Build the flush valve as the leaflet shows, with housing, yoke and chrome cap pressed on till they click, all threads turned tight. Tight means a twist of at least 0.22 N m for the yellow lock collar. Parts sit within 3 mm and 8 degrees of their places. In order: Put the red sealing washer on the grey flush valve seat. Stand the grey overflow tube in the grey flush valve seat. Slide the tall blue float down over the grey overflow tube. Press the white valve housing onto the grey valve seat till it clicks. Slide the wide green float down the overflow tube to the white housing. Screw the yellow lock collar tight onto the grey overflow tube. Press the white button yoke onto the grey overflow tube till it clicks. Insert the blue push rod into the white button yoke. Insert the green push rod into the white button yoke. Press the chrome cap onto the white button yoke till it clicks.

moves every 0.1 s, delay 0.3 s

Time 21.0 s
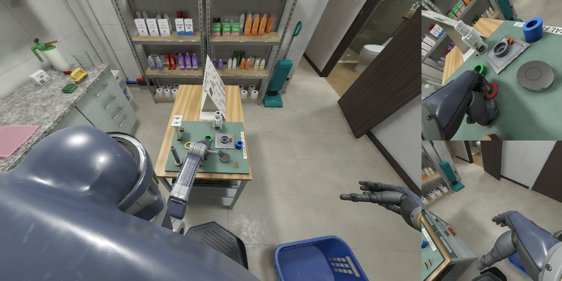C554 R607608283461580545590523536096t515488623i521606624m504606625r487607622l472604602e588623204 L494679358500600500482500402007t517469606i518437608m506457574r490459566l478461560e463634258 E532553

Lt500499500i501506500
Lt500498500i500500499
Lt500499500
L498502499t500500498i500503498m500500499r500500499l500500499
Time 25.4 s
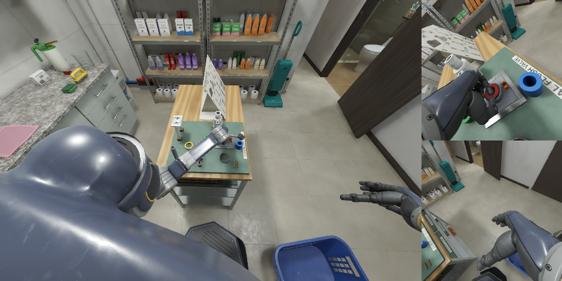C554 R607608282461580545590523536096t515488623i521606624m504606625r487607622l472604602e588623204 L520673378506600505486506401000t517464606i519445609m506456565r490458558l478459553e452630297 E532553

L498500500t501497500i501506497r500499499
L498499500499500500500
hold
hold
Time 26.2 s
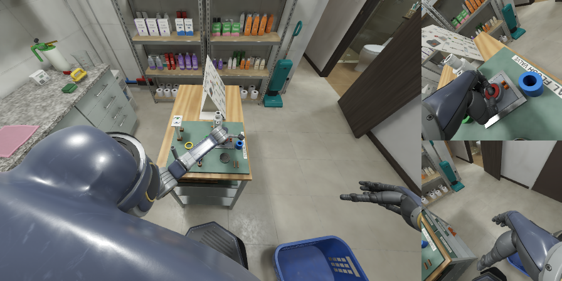C554 R607608282461580545590523536096t515488623i521606624m504606625r487607622l472604602e588623204 L520673378506600505486506401000t517465607i520445609m506456565r490457557l478459552e452630297 E532553

Lt500502500i500499500
Lt500503500i500497500
Lt500505501i500496499
Lt500507501i499492500m500500502r500501502l500500501
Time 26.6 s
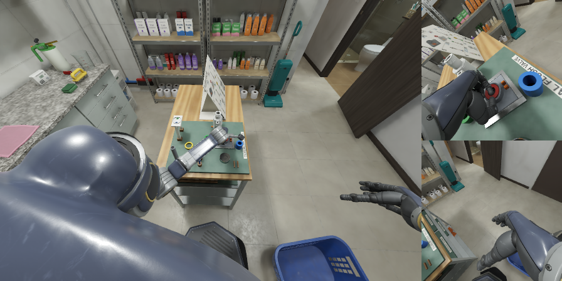C554 R607608282461580545590523536096t515488623i521606624m504606625r487607622l472604602e588623204 L520673378506600505486506401000t517465606i519445609m506456565r490457557l478459552e452630297 E532553

Lt500507500i499494499m500501505
Lt500506500m500501507r500503504l501502503
L499498499i499499499m500500506r500503504l501502503
L499494499t500497501m500500504l501502503
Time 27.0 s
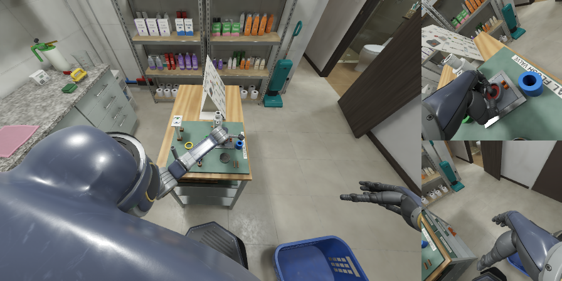C554 R607608282461580545590523536096t515488623i521606624m504606625r487607622l472604602e588623204 L520673378506600505486506401009t517471606i519438609m506456567r490458559l478459553e452630297 E532553

L498489500t500495500r500500502l500500502
L498484500r500500502l500500502
L498483500m500500501
L498486500r500500502l500500502
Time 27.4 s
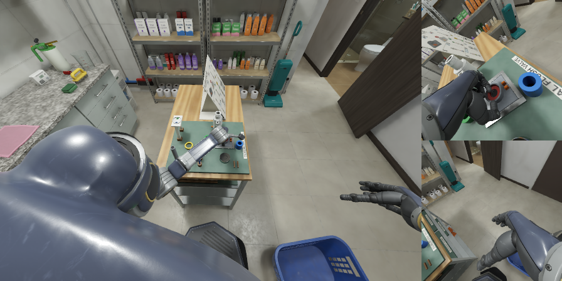C554 R607608282461580545590523536096t515488623i521606624m504606625r487607622l472604602e588623204 L520672378506600505486506401010t517472607i518437608m506457573r490461563l479462557e452630297 E532553

L498491499r500499501
Lr500499501
hold
hold
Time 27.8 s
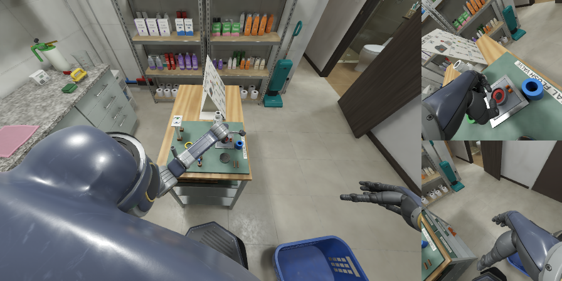C554 R607608282461580545590523536096t515488623i521606624m504606625r487607622l472604602e588623204 L520665378506600505486506401007t517469606i518437608m506457574r490461565l479462559e452629298 E532553

Lt500501501i500500502
Lt501506508i499492510m499499510
Lt500521517i498478517m498488533
Lt499533516i505465514m498459547
Lt500535507i504471505m499446536
Lt498522500i506484499m502456515
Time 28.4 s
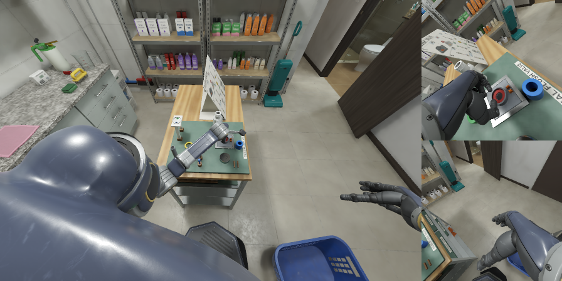C554 R607608282461580545590523536096t515488623i521606624m504606625r487607622l472604602e588623204 L520665378506600505486506401021t518477616i516426620m505456589r490460566l478461559e452629298 E532553

Lt498510498i504494498m502473502
hold
hold
hold
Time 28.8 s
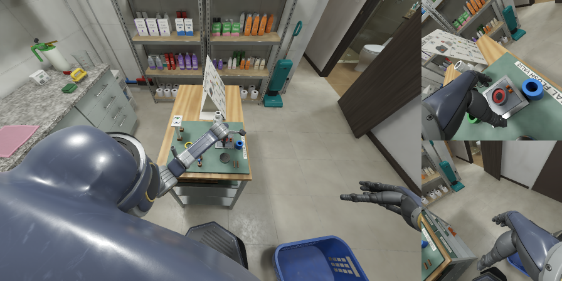C554 R607608282461580545590523536096t515488623i521606624m504606625r487607622l472604602e588623204 L520665378506600505486506401096t516510623i522396625m505402625r490460566l478461559e452629298 E532553

hold
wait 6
L494497498500498499500t500496501i500499499m500502500
L488494495500494498500t500484502i500507500m500511500
L480490490500490497500t500483501i500508499m500513500
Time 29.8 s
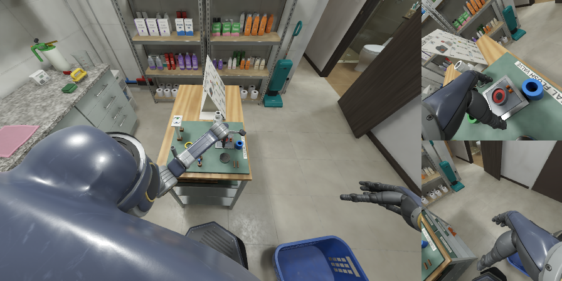C554 R607608282461580545590523536096t515488623i521606624m504606625r487607622l472604602e588623204 L520665378506600505486506401096t515512623i524399626m506394625r490460566l478461559e452629298 E532553

L473486485500486497500t500486500i500507499m500512500
L468483483500484496500t500488500i500508499m501512500
L467483483500483495500i500512500m501512500
L467484483500482496500t500493500i500512500m500511500
